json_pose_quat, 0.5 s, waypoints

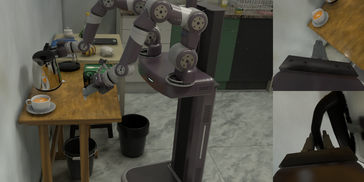R 587 -391 961, 90 -36 -24, 32 93 -19, 29. L 456 60 909, 65 -46 -61, -76 -36 -54, 0. Base. Camera 696 1346 1512, -32 -85 -41, -94 33 4
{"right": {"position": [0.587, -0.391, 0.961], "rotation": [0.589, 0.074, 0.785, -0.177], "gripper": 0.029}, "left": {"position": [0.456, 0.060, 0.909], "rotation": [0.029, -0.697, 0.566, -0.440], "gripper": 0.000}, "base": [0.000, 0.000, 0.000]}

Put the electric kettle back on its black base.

{"right": {"position": [0.535, -0.479, 0.961], "rotation": [0.601, 0.176, 0.764, -0.155], "gripper": 0.000}, "left": {"position": [0.458, 0.187, 0.919], "rotation": [0.097, -0.776, 0.453, -0.428]}}
